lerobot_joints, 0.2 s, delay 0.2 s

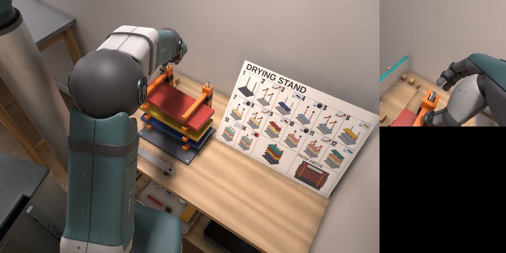R joints -98 32 91 15 31, -67 659 248, -33 10 -94, 28 96 1, 49, tips 15 13 124, 24 77 125, 6 78 126. Torso joints 608. Base. Camera 218 -26 874, -18 58 -79, 95 30 1
{"j1.pos": -98.3, "j2.pos": 32.3, "j3.pos": 90.5, "j4.pos": 15.5, "j5.pos": 31.1, "grip.pos": 51, "thumb_x.pos": 14.7, "thumb_y.pos": 13.1, "thumb_z.pos": 124.0, "index_x.pos": 24.1, "index_y.pos": 77.1, "index_z.pos": 124.8, "middle_x.pos": 6.5, "middle_y.pos": 77.8, "middle_z.pos": 125.8, "t1.pos": 608.5, "forward.pos": 0.0, "left.pos": 0.0, "turn_left.pos": 0.0}

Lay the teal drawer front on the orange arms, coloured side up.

{"j1.pos": -97.0, "j2.pos": 33.2, "j3.pos": 81.9, "j4.pos": 22.3, "j5.pos": 13.7, "grip.pos": 48, "thumb_x.pos": 14.7, "thumb_y.pos": 15.5, "thumb_z.pos": 124.0, "index_x.pos": 24.0, "index_y.pos": 76.6, "index_z.pos": 124.8, "middle_x.pos": 6.4, "middle_y.pos": 77.9, "middle_z.pos": 125.7, "t1.pos": 608.4, "forward.pos": 0.0, "left.pos": 0.0, "turn_left.pos": 0.0}
